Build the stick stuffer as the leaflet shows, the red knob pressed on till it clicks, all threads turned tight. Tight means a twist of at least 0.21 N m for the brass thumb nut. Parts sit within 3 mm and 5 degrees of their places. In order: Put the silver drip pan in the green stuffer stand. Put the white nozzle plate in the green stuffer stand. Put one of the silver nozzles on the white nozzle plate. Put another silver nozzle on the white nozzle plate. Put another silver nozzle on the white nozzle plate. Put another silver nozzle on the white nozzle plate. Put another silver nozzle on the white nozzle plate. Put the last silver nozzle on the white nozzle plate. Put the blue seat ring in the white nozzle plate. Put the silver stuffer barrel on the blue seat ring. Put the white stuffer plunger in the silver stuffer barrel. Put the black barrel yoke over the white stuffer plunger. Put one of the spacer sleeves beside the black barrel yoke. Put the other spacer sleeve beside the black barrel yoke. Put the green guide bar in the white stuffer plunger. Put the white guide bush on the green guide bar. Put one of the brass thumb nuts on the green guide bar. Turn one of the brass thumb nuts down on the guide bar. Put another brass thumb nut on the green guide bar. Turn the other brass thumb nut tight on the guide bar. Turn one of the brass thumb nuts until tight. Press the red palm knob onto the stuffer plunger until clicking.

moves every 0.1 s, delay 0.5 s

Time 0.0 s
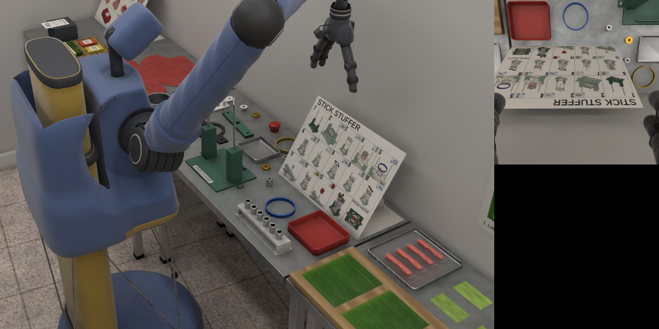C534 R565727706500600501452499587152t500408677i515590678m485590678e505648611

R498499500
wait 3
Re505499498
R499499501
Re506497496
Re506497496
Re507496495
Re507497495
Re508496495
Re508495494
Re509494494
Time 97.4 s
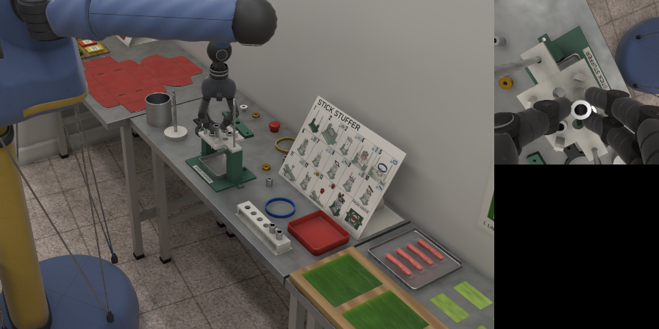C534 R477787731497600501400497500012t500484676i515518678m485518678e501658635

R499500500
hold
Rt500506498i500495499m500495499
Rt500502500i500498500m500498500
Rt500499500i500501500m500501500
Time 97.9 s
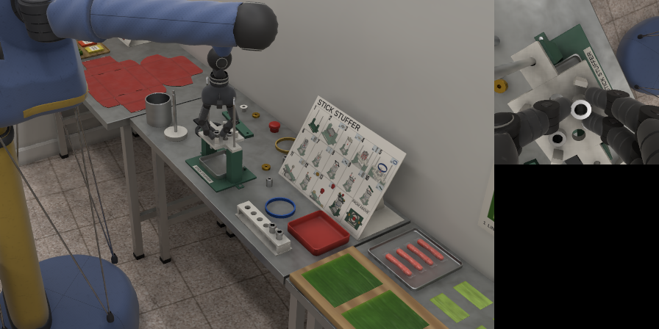C534 R477792732497600501400497500012t500484676i515518678m485518678e502661636

Rt500498500i500502500m500502500
Rt500497499i500504499m500504500
Rt500497499i500505499m500505500
Rt500491500i500508500m500511501
Rt500492500i500505501m500512501
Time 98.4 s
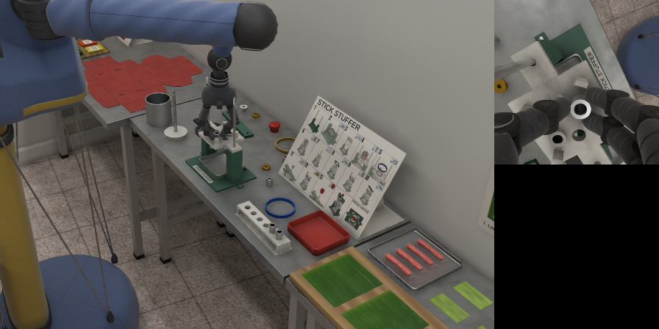C534 R477793731497600502400497500013t500482677i515518678m485518678e502661636

Rm500511501
Rm500508501
hold
hold
R498489501t500496500i500504500m500506500
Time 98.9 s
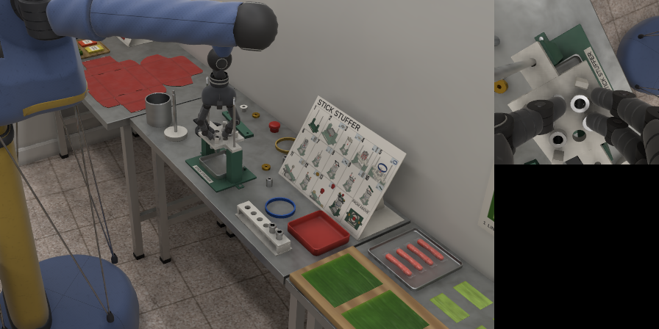C534 R477793731497600501400497500027t500475677i515525678m485524677e502661636

R498479501
R497479500t500497500m500499500
R493484500m500495500
R482489500
R472493497e500497502
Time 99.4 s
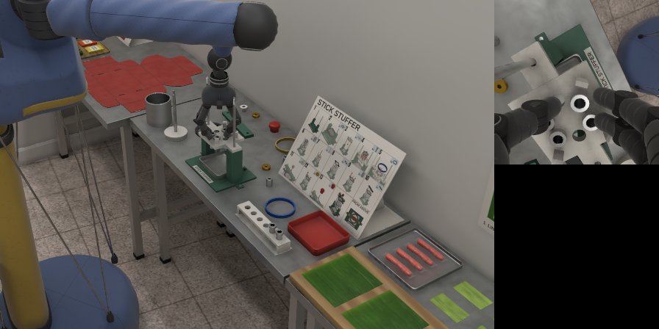C534 R477793731497600501400497500036t500471677i515527678m485532678e502661636

R468497487499499500500
R470498475
R484500462
R500502453e478506442
R513504451500500500500e472505436
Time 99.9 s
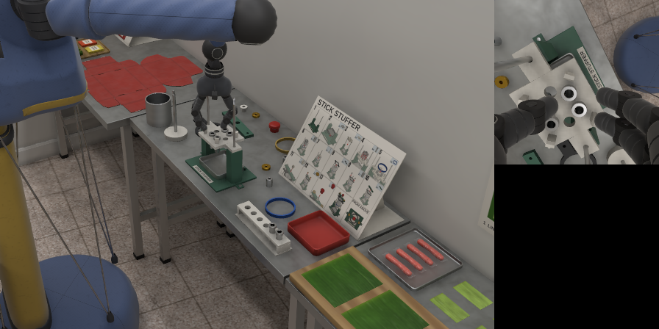C534 R472784731497600502400497500041t500468677i515531678m485531678e501657635

R520505453500499500500e468507436
R525506456e467507441
R529505458e467505447
R530506459e468507454
R531507459500499499500e467509457
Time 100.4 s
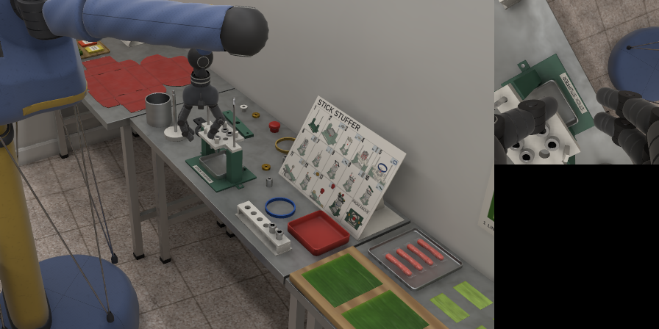C534 R464785712498600501400498500040t500468677i515531678m485531678e496658620

R532507459e469507463
R533508460
R533510461
R533511462
R533511462499500498500
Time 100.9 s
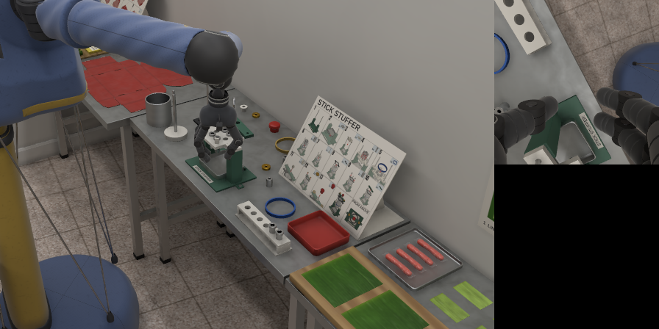C534 R480789689498600501400498498040t500468677i515531678m485531678e479661591

R533512462
R533514463500499498500e487503489
R532516464
R529517466
R524518470
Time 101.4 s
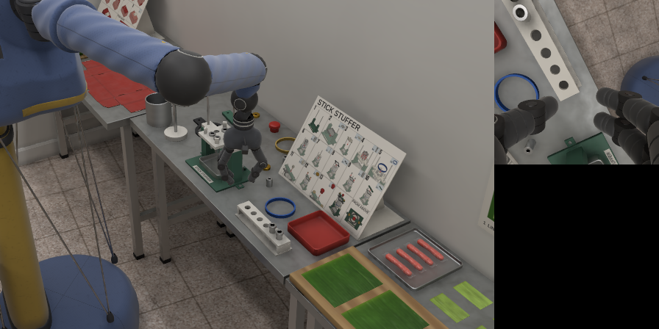C534 R499795667498600502400498498040t500468677i515531678m485531678e465665575

R516516479
R509511488e500508500
R503505495e499507500
hold
hold
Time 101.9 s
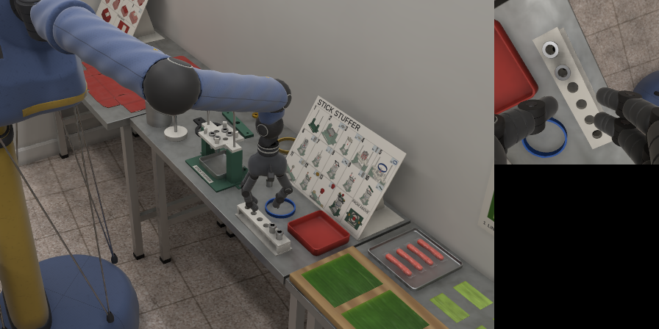C534 R517804647499600502400499497040t500468677i515531678m485531678e459668570

R498499501
hold
hold
R501509501
R502519501499500499500
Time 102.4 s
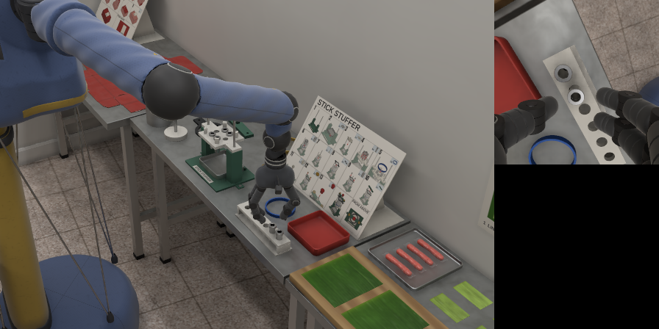C534 R521809642500600502400500497040t500468677i515531678m485531678e458670569

R502521501
R500516501e503512504
R499507500
R497502499
hold
hold
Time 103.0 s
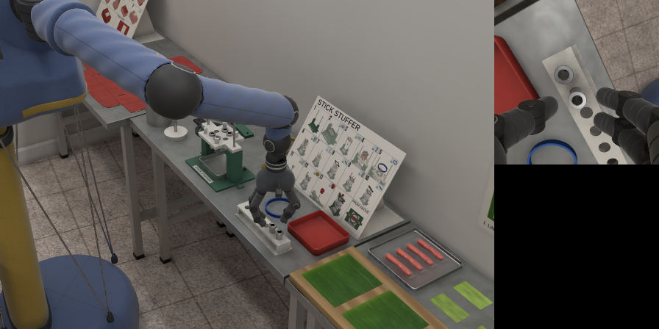C534 R521813642500600501400500497040t500468677i515531678m485531678e461671571

hold
hold
Rt500505500i500494500m500495500
hold
Rt500505500i500494500m500495500
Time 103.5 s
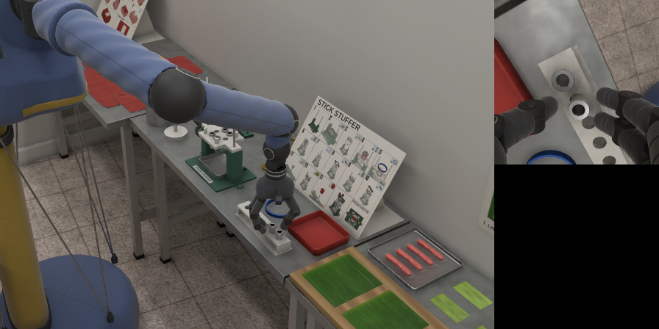C534 R522818642501600501400501497040t500468677i515531678m485531678e461674572

Rt500505500i500494500m500495500
Rt500505500i500494500m500495500
Rt500505500i500494500m500495500
Rt500505500i500494500m500495500
Rt500505500i500494500m500495500
Rt500505500i500494499m500495500
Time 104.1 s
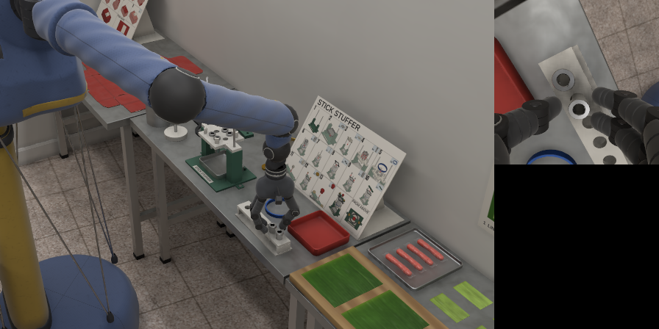C534 R522818642501600501400501497031t500473677i515526678m485526678e461674572

Rt500499500i500499499m500495500
Rt500499500m500498500
Rt500504498i500496498m500499499
Rt500509497i500494498m500498498
Ri500494499
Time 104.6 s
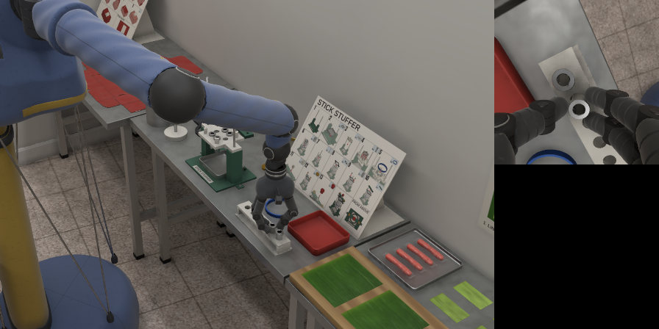C534 R522818642501600501400501497016t500480677i515518679m485519678e461674572

Rt500506498m500497499
Rm500496499
Ri500494498
hold
hold
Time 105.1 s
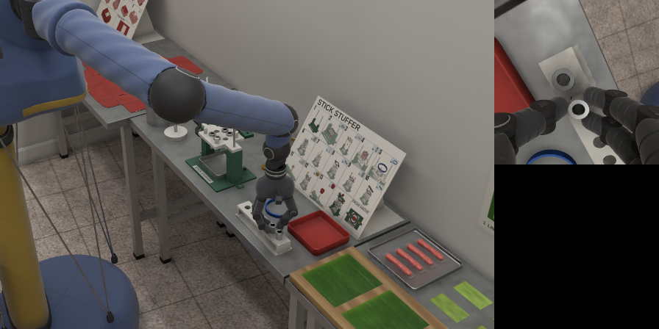C534 R522818642501600501400501497013t500481676i515516678m485517678e461674572

R499488500
R499478500
R499473501
R497475502t500506498i500493498
R494480506t500507498m500495499
R489485512500499500500t500508497i500492497m500495498
R479486522500497501500
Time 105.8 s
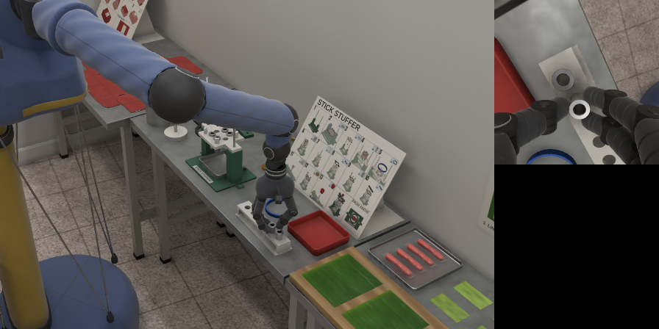C534 R522817642501600501400501497013t500481676i515516679m485517678e461674571

R471484529500495501500
R466483534500493500500e507496506
R464483535500491500500
R463484536500489501500
R462485535500489501500
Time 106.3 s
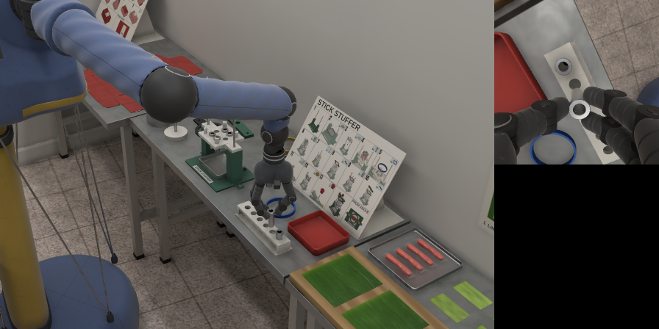C534 R520806645501600501400502496012t500481676i515516679m485516678e457672568

R462485535500488501500
R462485536500487501500e517496515
R463485536500487501500e520493520
R464484538500487501500
R465483538500487501500
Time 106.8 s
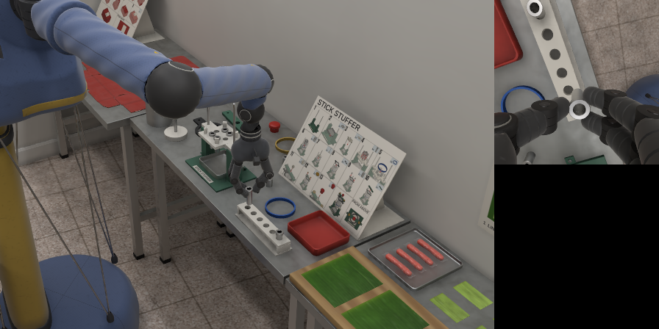C534 R502798662501600501402501482012t500481676i515516679m485516677e461670571

R467482539499487501500
R472480541500487501500
R477478543500487501500e529488541
R484476545500488501500e529484546
R493474547499489501500e528484548
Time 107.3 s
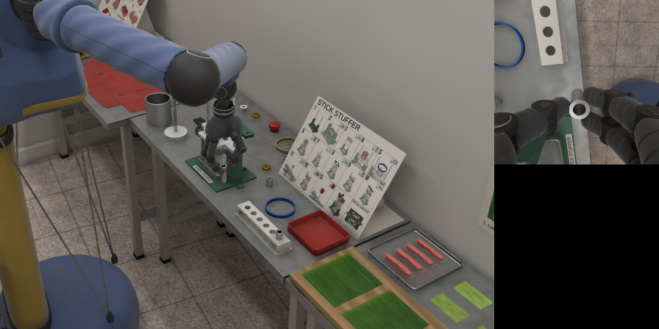C534 R482790682501600501409501459012t500481676i515516679m485516677e471668581

R504475546500489501500e521485544
R514477545500490500500e518481540
R523483542500493500500e514470538
R529491538500495500500e510461537
R528505528e507480527
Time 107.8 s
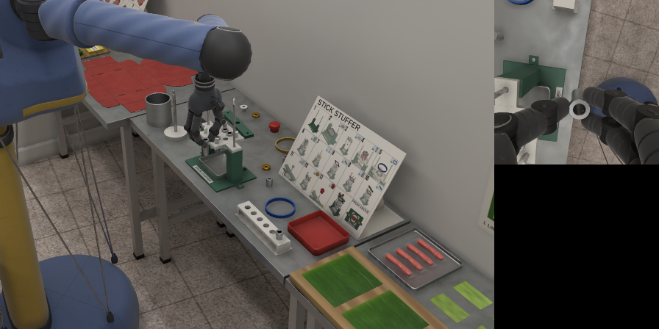C534 R468780704500600500421500439012t500481676i515516679m485516677e488662604

R523515520e506501516
R512520510501500500500e504512507
R504516502
R499508500
hold
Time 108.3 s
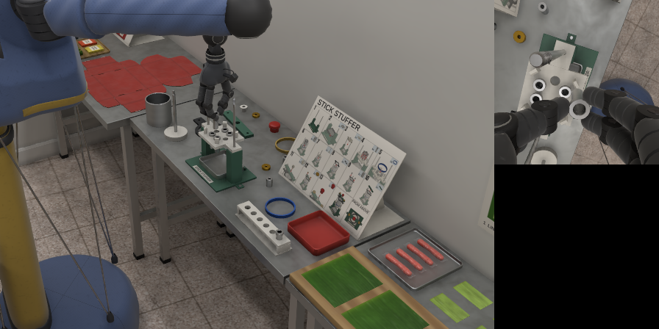C534 R477771727500600499432499427012t500481676i515516679m485516677e498647630

hold
hold
hold
hold
hold
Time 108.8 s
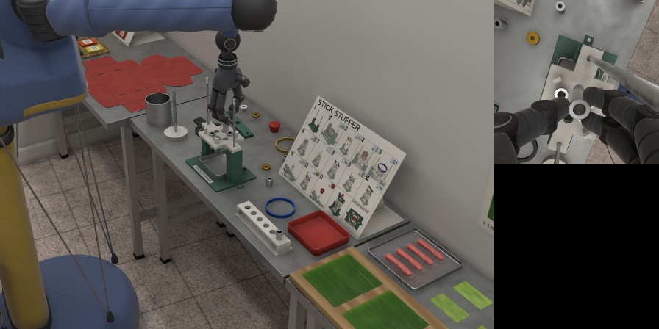C534 R484779732499600499433499426012t500481676i515516679m485516677e501649636

R497506500498500499500
R495514500497500499500
R496514501
R498510501
R499507500
R498508500
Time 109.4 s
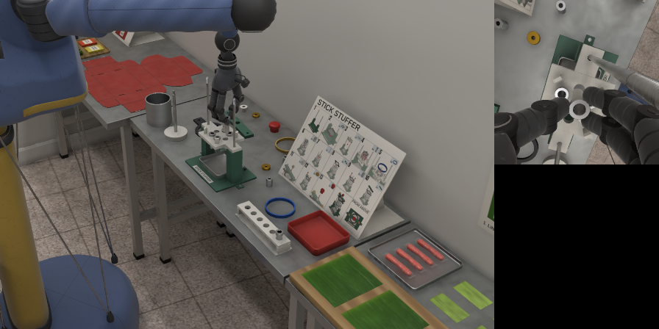C534 R484779732500600500432500426012t500481676i515516679m485516677e501650636

R498512500
R499515501
R499514501
R498511501e501507503
R498505500500500499500
